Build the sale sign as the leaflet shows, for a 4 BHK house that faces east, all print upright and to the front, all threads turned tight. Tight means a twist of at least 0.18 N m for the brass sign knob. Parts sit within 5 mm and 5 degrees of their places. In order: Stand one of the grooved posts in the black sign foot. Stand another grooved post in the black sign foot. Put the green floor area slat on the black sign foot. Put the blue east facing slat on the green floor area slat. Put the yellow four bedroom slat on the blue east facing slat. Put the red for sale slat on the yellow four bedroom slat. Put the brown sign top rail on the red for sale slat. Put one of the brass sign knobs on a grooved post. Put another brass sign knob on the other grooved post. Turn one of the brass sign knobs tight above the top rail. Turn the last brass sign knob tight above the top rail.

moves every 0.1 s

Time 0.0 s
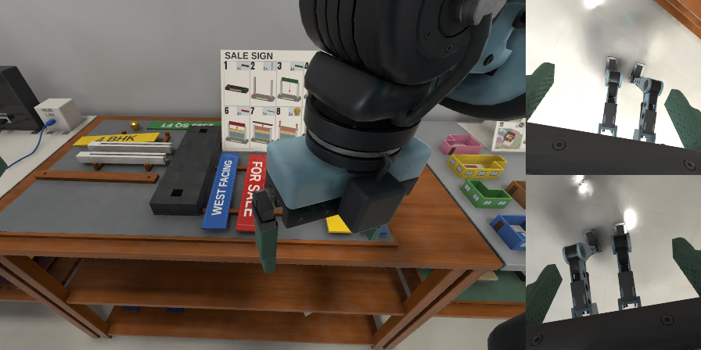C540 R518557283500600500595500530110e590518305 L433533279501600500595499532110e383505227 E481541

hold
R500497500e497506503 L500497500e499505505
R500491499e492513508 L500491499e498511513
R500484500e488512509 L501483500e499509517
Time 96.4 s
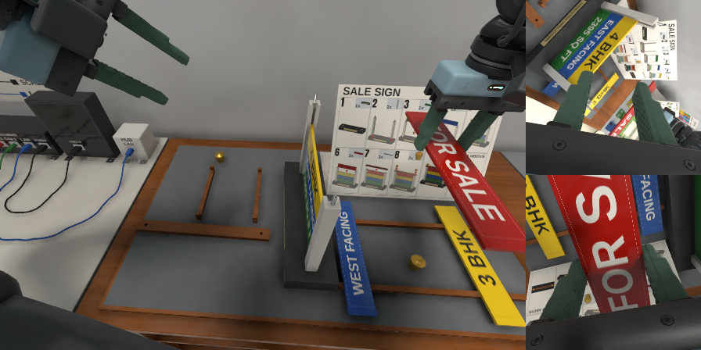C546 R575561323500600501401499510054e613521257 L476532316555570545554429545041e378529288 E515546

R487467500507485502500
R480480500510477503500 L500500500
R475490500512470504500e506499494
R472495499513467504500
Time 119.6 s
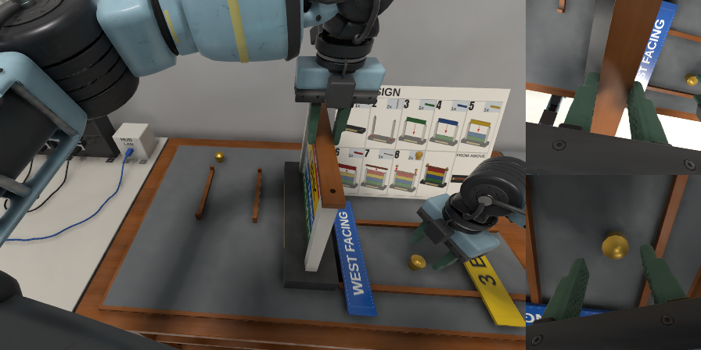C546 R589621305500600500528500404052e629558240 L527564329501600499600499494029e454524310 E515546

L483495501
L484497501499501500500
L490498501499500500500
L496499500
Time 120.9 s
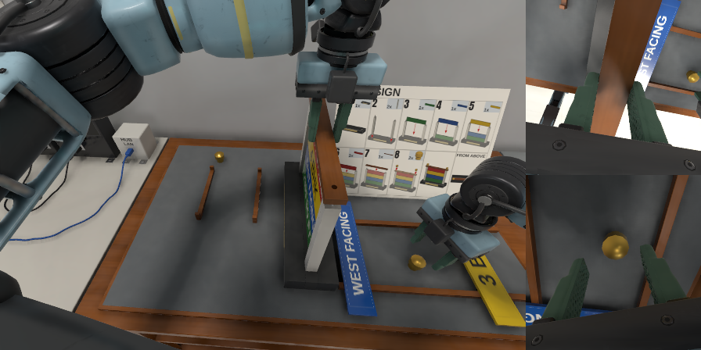C546 R589621305500600500528500404052e630558240 L528564329500600496600500494029e455523310 E515546

L505502500
L502503500
L500505500
L500508500
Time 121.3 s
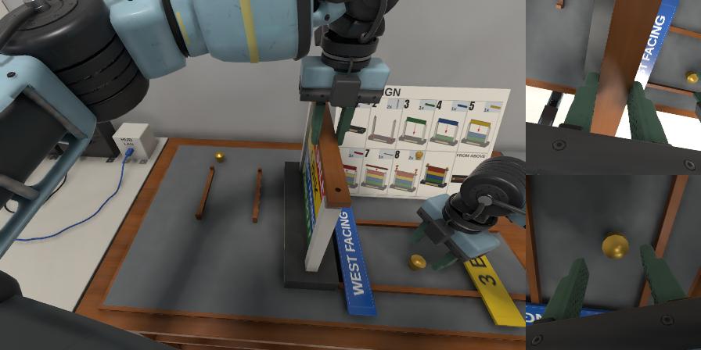C546 R589621305500600500528500404052e630558240 L529566329500600496600500494029e457524310 E515546

L500508500
L500506500
L500504499
L500503500
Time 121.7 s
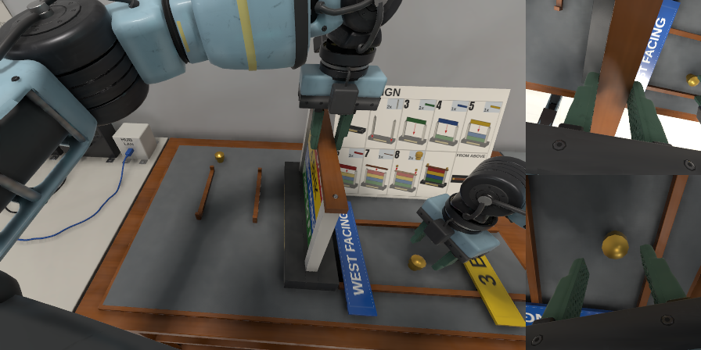C546 R589621305500600500528500404052e630558240 L529568329500600497600500494029e456525310 E515546

L500501500498500500500
hold
hold
hold
L500497500
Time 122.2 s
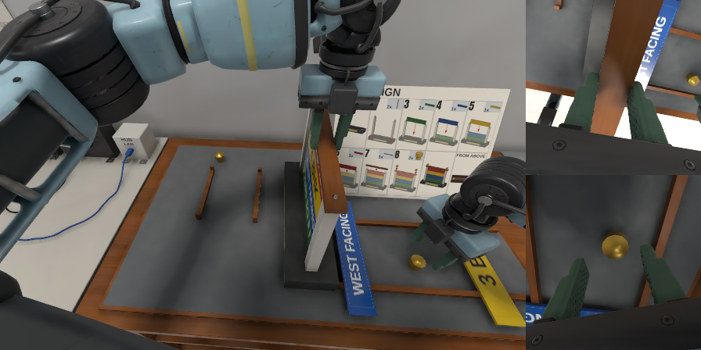C546 R589621305500600500528500404052e630558240 L529568329500600496600500494029e456526310 E515546

L499493500
L497490500
L493490500
L488492500499500500500
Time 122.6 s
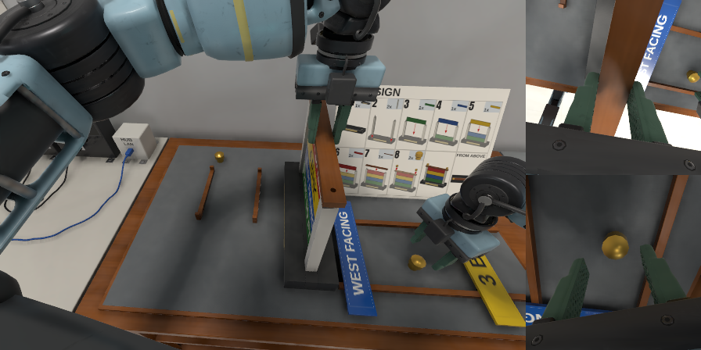C546 R589621305500600500528500404052e630558240 L527564329500600495600500494029e455524310 E515546

L484495501498500500500
L485497501
L490498500499500501500
L496499500
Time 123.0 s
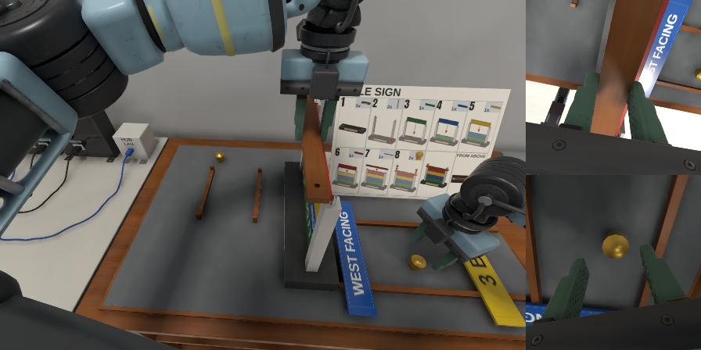C546 R589621305500600500528500404052e630558240 L522563329500600493600500494029e450524311 E515546

hold
hold
hold
L502500500
L506501500
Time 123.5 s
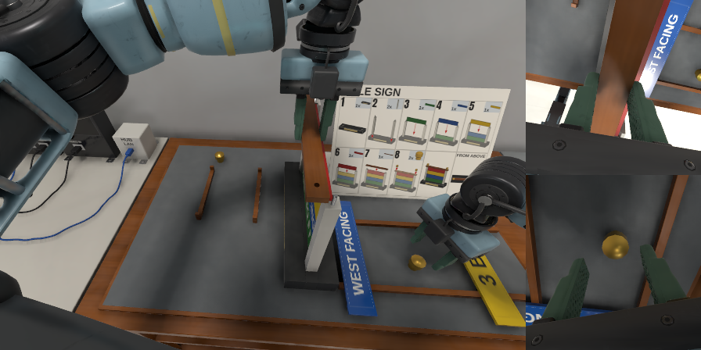C546 R589621305500600500528500404052e630558240 L522563329499600493600500494029e451524311 E515546

L512502499500500499500
L516502499
L515501500
L511501500
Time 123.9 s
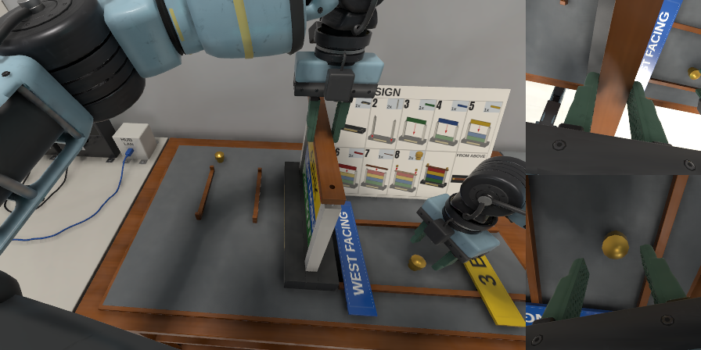C546 R589621305500600500528500404052e630558240 L527564329500600493600499494029e456524310 E515546

L505502500
L501503500e501499500
L500506500e499499501
L500508500
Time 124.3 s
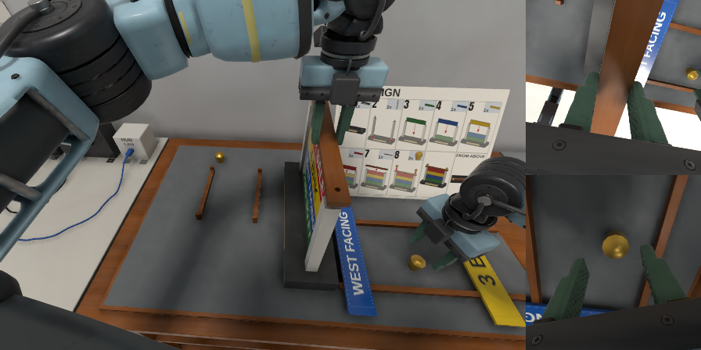C546 R590622305500600500528500404052e630558240 L529566329500600493600499494029e457525310 E515546

L500509500
R500499500 L500506500
hold
hold
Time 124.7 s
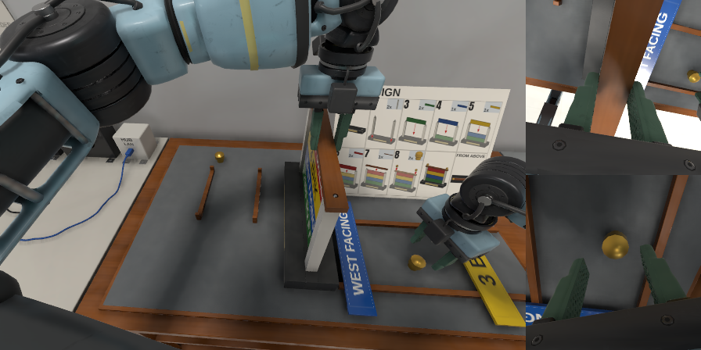C546 R589621305500600500528500404052e630558240 L529568329500600493600499494029e457526310 E515546

L500500500
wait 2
L500503500
L500505500
L500507500499500500500
L500506500
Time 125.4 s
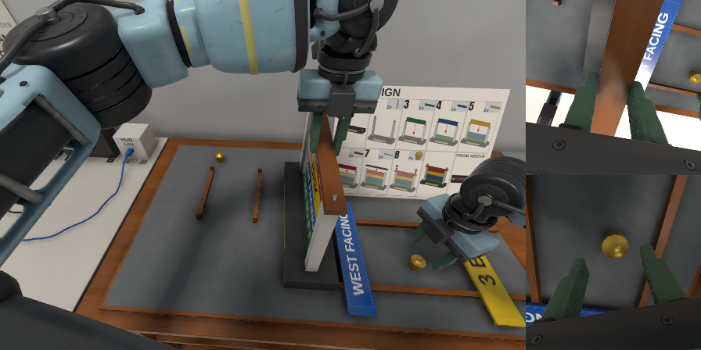C546 R589621305500600500528500404052e630558240 L529570329500600493600499494029e457527310 E515546

L500504500
L500501500501500500500
hold
hold
R500507500 L500501500501500500527
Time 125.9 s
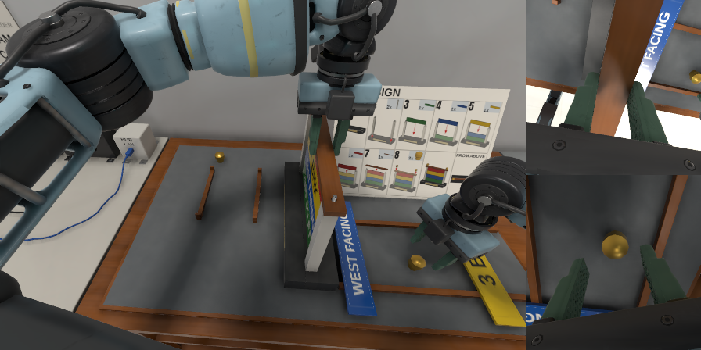C546 R589622305500600500528500404052e630558240 L529571329500600492600499494029e457528311 E515546

R500515500 L500500500
R500522500500501500500 L500492501
R500525500 L499482501
R500522500 L494475499501501500500
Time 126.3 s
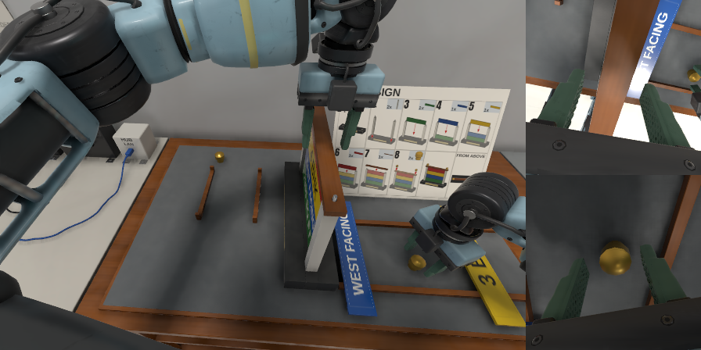C546 R589631305500600500527500404052e629562240 L528566329500600493600500494056e457526310 E515546

R499515500500500501460 L487475497502502500500
R499507500500500501460 L474482496504503499500
R499502500500500500460 L461490495505504499500
R500500500500500499469 L449493493507505499500
